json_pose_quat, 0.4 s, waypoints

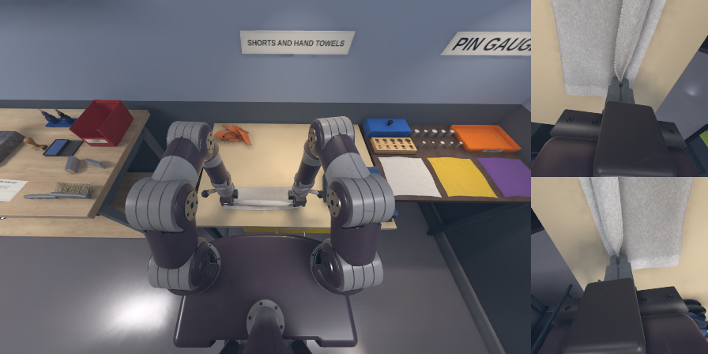R 359 -148 824, 0 0 -100, 100 1 0, 5. L 364 168 824, 1 -1 -100, -100 0 -1, 5. Base. Head 0 58. Camera 12 0 1624, 53 0 -85, 0 -100 0
{"right": {"position": [0.359, -0.148, 0.824], "rotation": [0.000, -0.705, -0.709, -0.001], "gripper": 0.005}, "left": {"position": [0.364, 0.168, 0.824], "rotation": [0.000, -0.708, 0.706, -0.004], "gripper": 0.005}, "base": [0.000, 0.000, 0.000], "head": [-0.001, 1.011]}

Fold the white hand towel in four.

{"right": {"position": [0.361, -0.148, 0.831], "rotation": [-0.009, -0.705, -0.709, -0.010], "gripper": 0.000}, "left": {"position": [0.366, 0.168, 0.832], "rotation": [0.014, -0.708, 0.706, -0.012], "gripper": 0.000}}
